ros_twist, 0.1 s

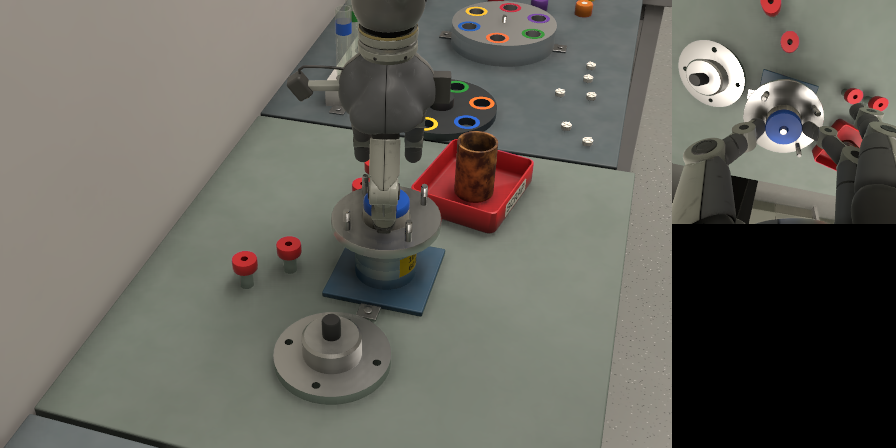R 546 -95 119, 0 0 -100, 24 -97 0, 49, tips 0 -37 176, 30 94 176, 0 35 178, -30 95 176. Camera 325 706 711, 26 -75 -61, -95 -31 -2

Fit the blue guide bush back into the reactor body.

twist: {linear: {x: 0.000, y: 0.000, z: 0.012}, angular: {x: 0.00, y: 0.00, z: 0.00}}
gripper: {position: 0.057}
thumb: {thumb_x: 0.000, thumb_y: -0.016, thumb_z: 0.000}
index: {index_x: 0.000, index_y: 0.000, index_z: 0.000}
middle: {middle_x: 0.000, middle_y: 0.019, middle_z: 0.000}
ring: {ring_x: 0.000, ring_y: 0.000, ring_z: 0.000}
